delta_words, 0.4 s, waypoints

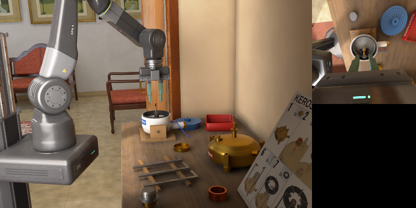R -16 324 1382, 0 100 -1, 100 0 9, 28. Base. Camera 1325, -1 24 97, 100 4 0

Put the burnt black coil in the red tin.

R right 3 down 47 near 19 tipaway 0 B500500500
